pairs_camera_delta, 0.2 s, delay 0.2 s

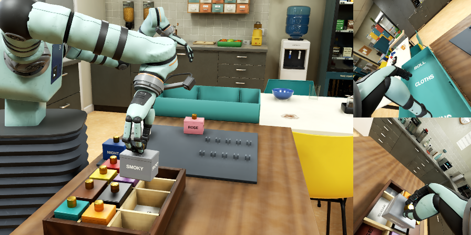R -75 60 740, -2 96 29, -46 25 -85, 10, tips 11 26 106, 20 49 106, 3 49 105. L 13 -249 1535, -2 96 29, -99 2 -12, 81, tips 13 10 103, 18 -89 104, 3 -90 105. Base. Camera 438, 1 -96 -28

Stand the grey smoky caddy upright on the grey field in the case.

R: position x=-2 y=+37 z=-73 rotation rx=-0.6 ry=-0.4 rz=-0.3 grip=-10 thumb thumb_x=+1 thumb_y=+11 thumb_z=-3 index index_x=-1 index_y=-5 index_z=-2 middle middle_x=+1 middle_y=-6 middle_z=-2 | L: position x=+0 y=+0 z=+0 | base forward=+0 left=+0 turn_left=+0.0
